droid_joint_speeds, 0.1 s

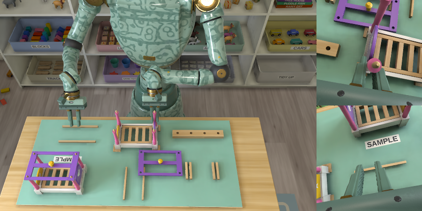R joints 15 30 -15 108 50 -87 -140, 510 -280 150, 57 9 -82, 14 -99 -1, 23. L joints 43 22 -82 110 44 -114 -53, 406 66 107, 55 8 -83, 14 -99 0, 13. Torso joints 382. Base. Camera 1188 224 1273, -59 -11 -80, -16 99 -2

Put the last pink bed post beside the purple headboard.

[0.00, 0.00, 0.00, 0.00, 0.00, 0.00, 0.00, 0.79, 0.00, 0.00, 0.00, 0.00, 0.00, 0.00, 0.00, 0.70, 0.000, 0.000, 0.000, 0.00]
